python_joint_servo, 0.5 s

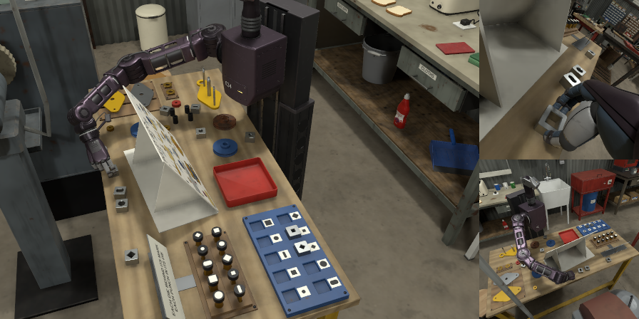R joints 74 32 -84 54 118 -68 -59, 569 -123 845, -19 5 -98, 27 96 -1, 31, tips 13 18 104, 20 61 105, 5 61 105, -8 34 51, -17 33 46. Torso joints 628. Base. Camera 993 1001 1843, -51 -57 -65, -75 66 1
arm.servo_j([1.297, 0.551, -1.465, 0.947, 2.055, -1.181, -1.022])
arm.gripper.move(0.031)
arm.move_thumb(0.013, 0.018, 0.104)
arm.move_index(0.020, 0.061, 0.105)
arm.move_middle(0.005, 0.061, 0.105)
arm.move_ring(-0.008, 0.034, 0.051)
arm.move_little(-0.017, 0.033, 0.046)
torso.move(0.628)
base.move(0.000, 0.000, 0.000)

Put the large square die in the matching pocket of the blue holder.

arm.servo_j([1.387, 0.585, -1.452, 1.051, 2.044, -1.229, -0.899])
arm.gripper.move(0.016)
arm.move_thumb(0.015, 0.040, 0.098)
arm.move_index(0.019, 0.048, 0.102)
arm.move_middle(0.004, 0.049, 0.101)
arm.move_ring(-0.009, 0.035, 0.047)
arm.move_little(-0.018, 0.034, 0.044)
